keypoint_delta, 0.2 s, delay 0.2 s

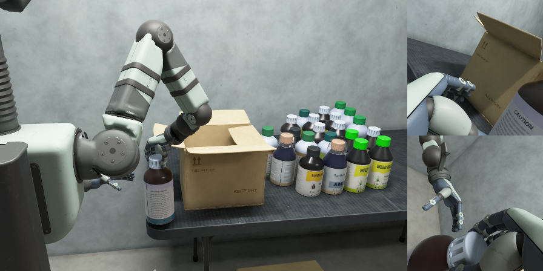R -149 491 976, -14 98 11, -80 -18 58, 46, tips 12 8 105, 18 64 105, 3 68 105, -11 64 103. L -259 587 1012, 96 18 -24, -24 0 -97, 81, tips 13 10 103, 18 -89 104, 3 -89 105, -11 -90 102. Camera 729, 1 38 93, 100 -1 0

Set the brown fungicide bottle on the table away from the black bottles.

R507509499480498513503500495t503545484i499476493m502486496r501492498 L500500500
